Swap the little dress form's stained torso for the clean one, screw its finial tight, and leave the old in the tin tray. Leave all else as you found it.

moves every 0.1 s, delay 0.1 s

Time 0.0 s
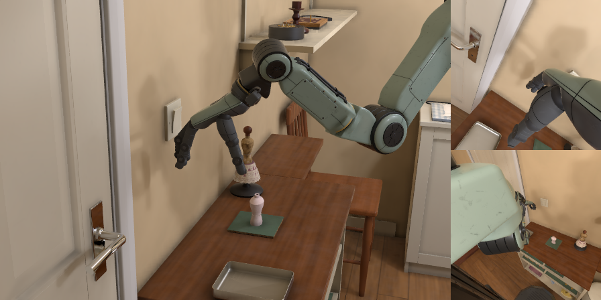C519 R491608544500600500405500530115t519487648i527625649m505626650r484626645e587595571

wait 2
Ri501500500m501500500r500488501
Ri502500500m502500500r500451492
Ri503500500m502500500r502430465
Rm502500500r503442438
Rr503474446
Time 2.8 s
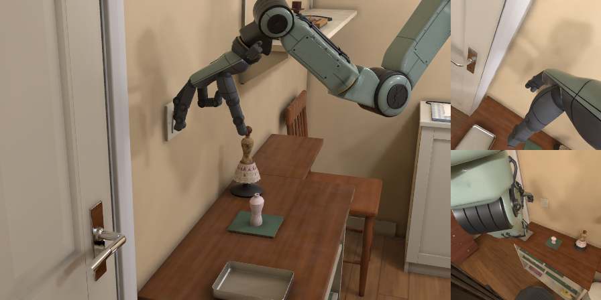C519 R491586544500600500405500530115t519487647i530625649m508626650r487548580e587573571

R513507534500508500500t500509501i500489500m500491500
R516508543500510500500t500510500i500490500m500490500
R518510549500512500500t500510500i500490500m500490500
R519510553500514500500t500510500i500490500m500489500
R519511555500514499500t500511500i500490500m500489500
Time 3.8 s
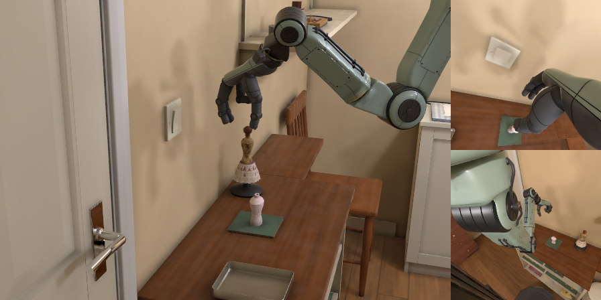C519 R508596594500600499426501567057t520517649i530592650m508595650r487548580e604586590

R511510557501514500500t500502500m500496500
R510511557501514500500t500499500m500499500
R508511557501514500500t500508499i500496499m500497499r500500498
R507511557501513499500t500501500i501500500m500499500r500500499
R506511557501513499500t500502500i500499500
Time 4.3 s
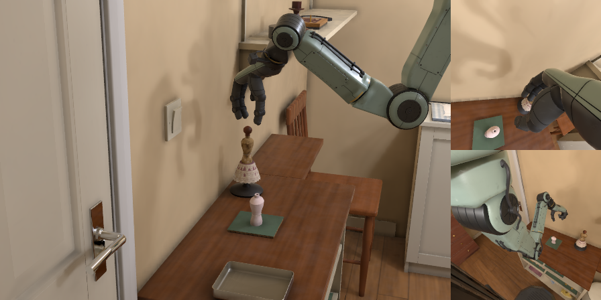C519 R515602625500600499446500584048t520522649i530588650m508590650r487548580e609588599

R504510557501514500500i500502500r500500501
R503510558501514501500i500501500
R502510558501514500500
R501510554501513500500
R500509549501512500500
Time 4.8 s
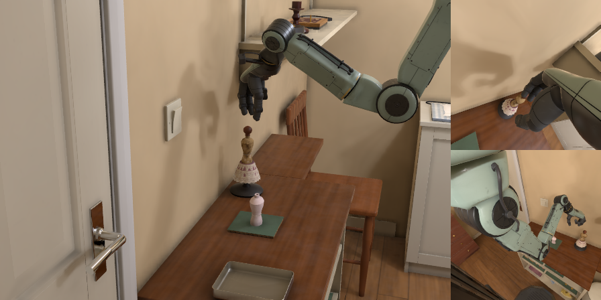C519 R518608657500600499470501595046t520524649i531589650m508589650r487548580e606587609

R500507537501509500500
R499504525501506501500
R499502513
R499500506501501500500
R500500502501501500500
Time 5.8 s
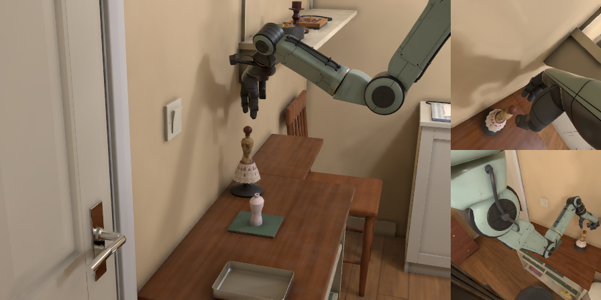C519 R517613676500600500485500599046t520524649i531589650m508589650r487548580e601584615

R498528501
R500524500
R500516500
R500509500
R501505500
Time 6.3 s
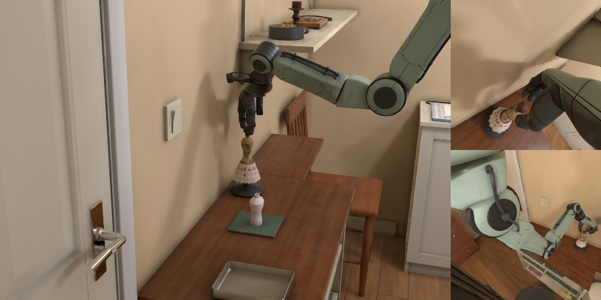C519 R516625676500600500485500599046t520524649i531589650m508589650r487548580e603584615

R500502500
hold
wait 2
R500500499t500503500i500497500m500497500
R499500498t500507500i500493500m500493500
R499500498t500510500i500490500m500490500
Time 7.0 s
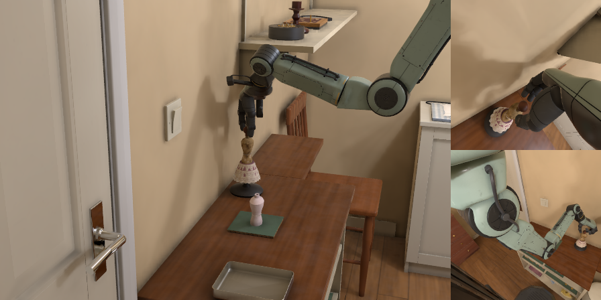C519 R516626676500600500485500599045t520524649i531588650m508588650r487548580e603585615

R499499498t500511500i500489500m500489500
Rt500510500i500489500m500489500
Rt500501499i500498499m500498499
Rt501508497i499496498m500497498r500500498
Rt502518494i498493497m500493496r500500496
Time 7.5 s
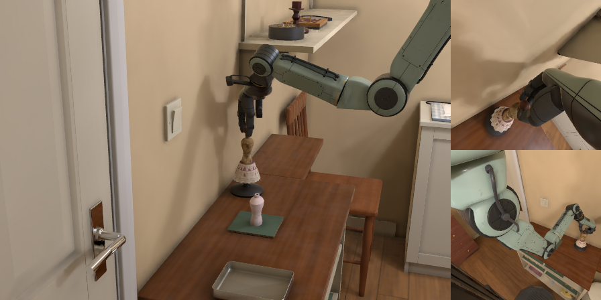C519 R516626676500600500485500599021t520535649i531575650m508575650r487548580e603585615

Rt502523493i498489497m500490496
Rr500500496
Rt502522493i499488497m499490496r500500497
Rr500500497
R501496499r500501497
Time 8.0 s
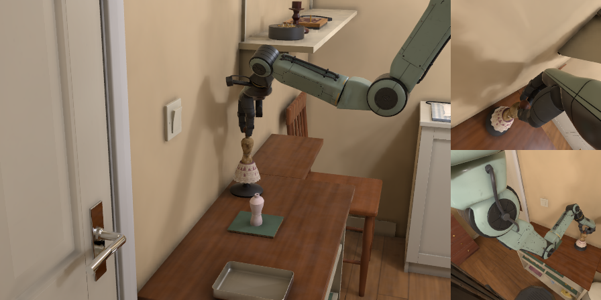C519 R516626675500600500485500599018t520537648i531575650m508574649r487548574e603585614

R503493496t502523492r500501497
R507492491
R511491485r500501497
R513492481
R514495480t501521493m500489495r500501498
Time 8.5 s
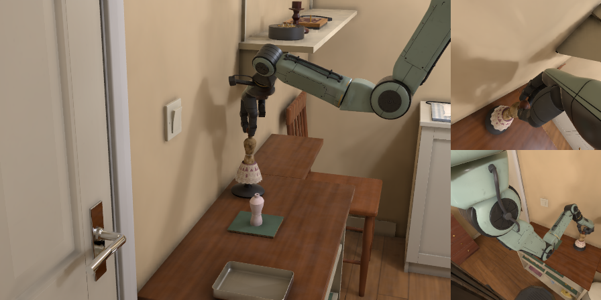C519 R518625672500600500485500599017t520539648i532574650m507575650r487550570e606586612

R514501481
R513508482t500514496i497489496m500487495r500502499
R509514488t500509497i497489496m500485494
R505517493t501513496i498491497m501488495
hold
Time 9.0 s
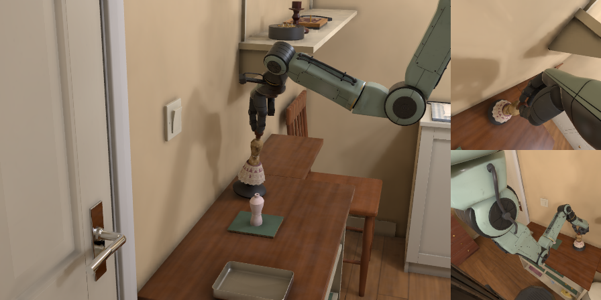C519 R524622663498600501485498599008t520546646i531572649m507575650r487552567e612589608

R503518497
hold
hold
R502517498
R502514499
R501511499
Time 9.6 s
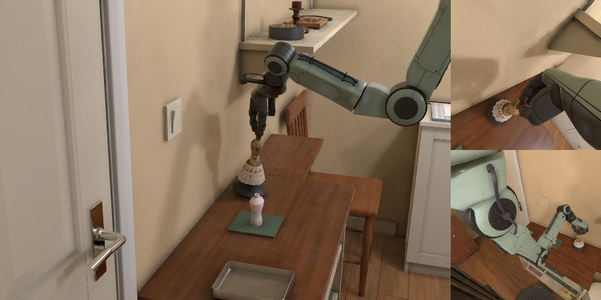C519 R524622663498600502485498599008t521547646i532572649m508576650r487552567e612589608

R500508499
R500505500
R500504501
R499504502
R497504504
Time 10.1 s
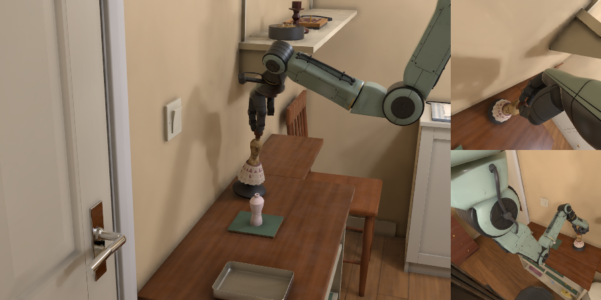C519 R523622664499600500485500599008t521547646i532572649m508576650r487552567e611589608

R496504506
R495505507
R494505508
R494505509
R494506508
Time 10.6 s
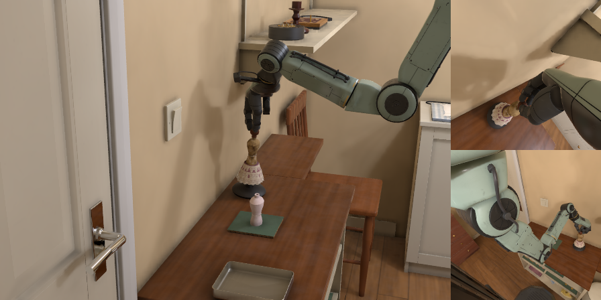C519 R520622668500600500485500599008t521548646i532573649m508577651r487552567e608587610

R495506507t501514495i497488496m499484493
R497505506
R498506504
R499505502
R500505501
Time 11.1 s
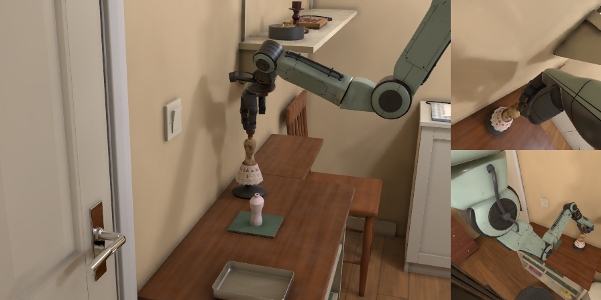C519 R517623672499600500485500599006t521548646i531571649m507576651r487552567e605586613

R500505500
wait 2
Rt500507498i499495499m500492497
Rt500501500i500501500m500501500
Rt500499500
Ri500501500m500501500
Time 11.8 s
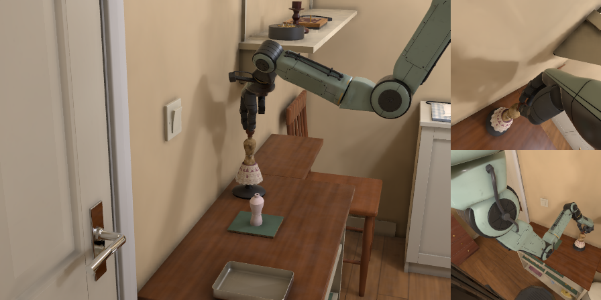C519 R517623672499600500485500599006t521548646i531571649m507576651r487552567e605586613

Rt500498500i500501500m500501500
Rt500498500i500501500m500502500
Rt500493501i500506500m500505500r500500501
Rt500485502i500512500m501508499r500498505
Rt499480503i500514501r500499506
Rt499486502i499510501m501503499r500499506
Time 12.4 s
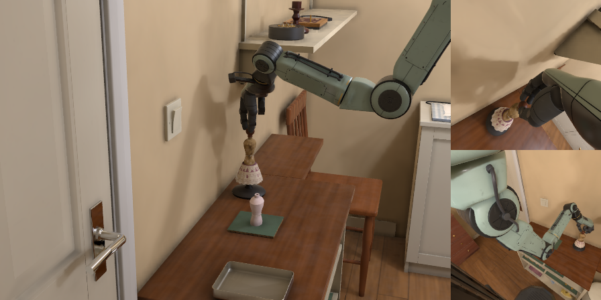C519 R517624672500600500485500599021t521540647i531578649m507582651r487551569e605586613

Rt499494501i500502501r500499506
Ri500498500r500498505
R500502501t500501500r500498504
R500506503
R500508504
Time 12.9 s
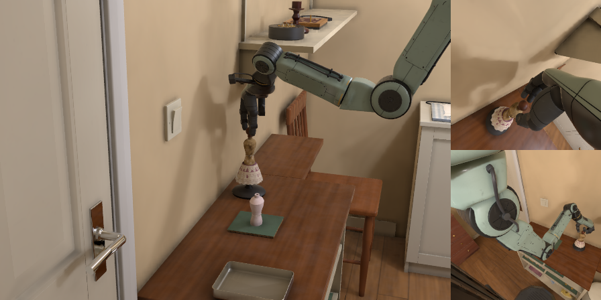C519 R517624672500600500485500599039t520527649i531585650m508585650r487549578e605586613

R500507502
R500506500
R500505499
hold
R500501500
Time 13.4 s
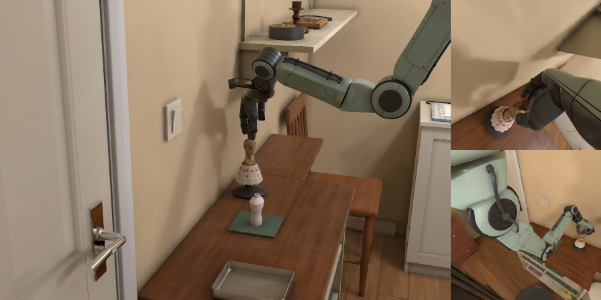C519 R517628673500600500485500599038t520528649i531585650m508585650r487548579e605586613

hold
hold
hold
Rt500503500i500497500m500497500
Rt500506500i500493500m500493500
Rt500509500i500490500m500490500
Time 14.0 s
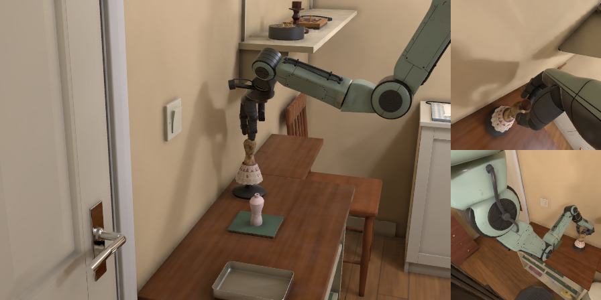C519 R517628673500600500485500599035t520529649i531583650m508583650r487548579e605586613

Rt500511500i500489500m500489500
Rt500509500i500495500m500495500
Rt500498500i500495500m500495500
Rt500504498i499498499m500498499
Rt501515495i498493498m500493497r500501497
Rt502525491i498489496m499490495r500500496
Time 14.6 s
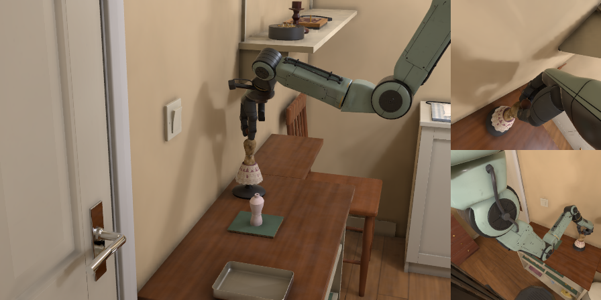C519 R517628673500600500485500599016t520537649i531572650m508572650r487548579e605586613

Rt503526491i498489496m499490495
Rt503524491i498487495m499489495r500500497
R500497501t502522492r500500497
R500495501r500500497
R500493500r500501497
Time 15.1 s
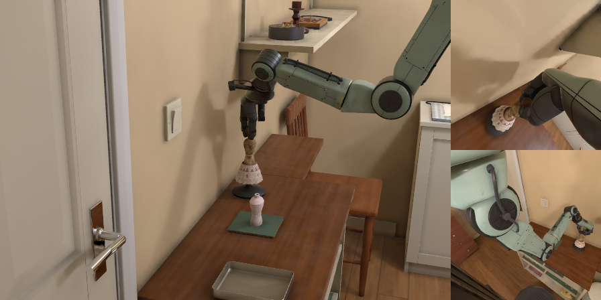C519 R517629673500600500485500599007t520543647i530570649m507568648r487549574e606586613

R500491500r500501497
R500490500
R501490500t503521493r500501497
R501487499
R501489499t502520493i498488496m500491496r500501498
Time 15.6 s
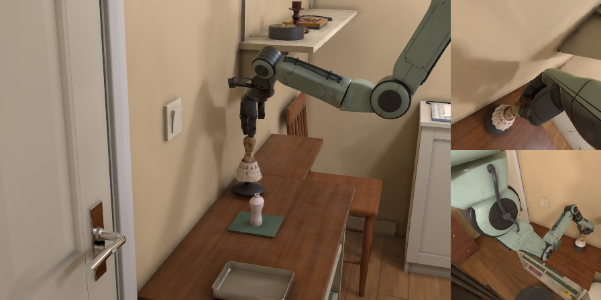C519 R517627673500600500485500599008t519543647i530570649m507569649r487550569e605586613

R500493500t502519493m500492496r500502499
Rt502517493i498489496
Rt502516494i498489496m500493496
Rt502515495m500493497
Rt502517494
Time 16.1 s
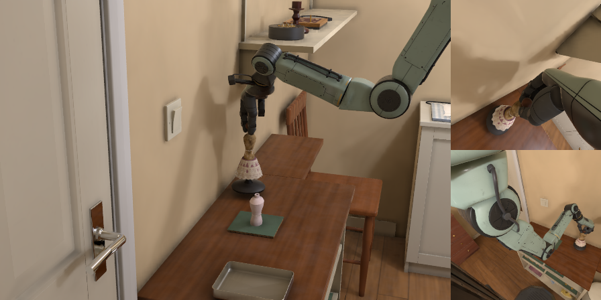C519 R517625673500600500485500599008t519542647i531570649m507569649r487552567e605586613

Rt502518494i498489496m500492496
hold
R501495499
hold
hold
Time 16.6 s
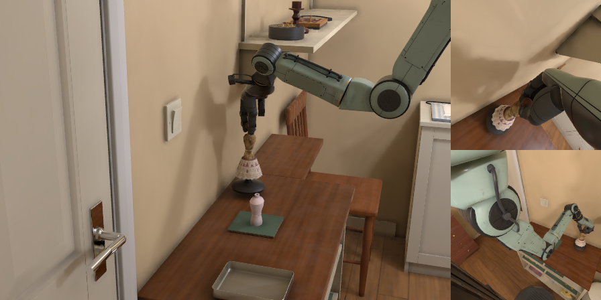C519 R517625673500600500485500599008t519542647i531570649m508569649r487552567e605586613

hold
R505496499
R509496497
R513497496
R515499495
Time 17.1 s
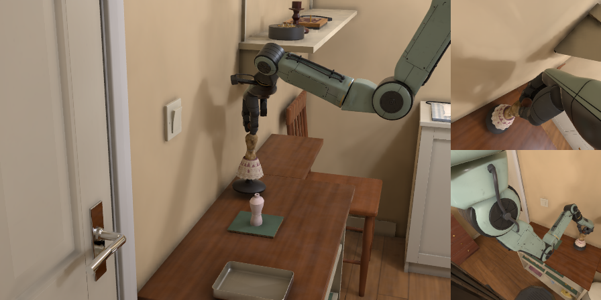C519 R520625672500600500485500599008t519542648i531570649m508569649r487552567e606586613

R514501496
R512503497t502517494i498488496
R507503498
R502503499
R500500500501500500500
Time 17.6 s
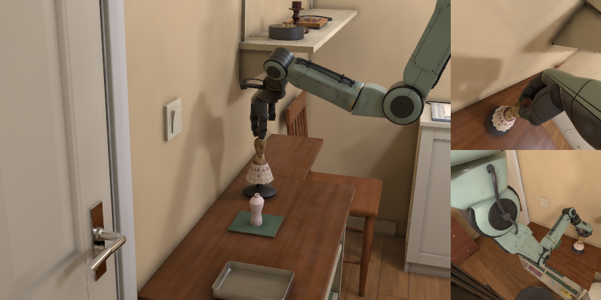C519 R525628670500600500485500599008t519542648i531570649m508569649r487552567e612589610

hold
hold
R501496499t502516495m500492497
hold
hold
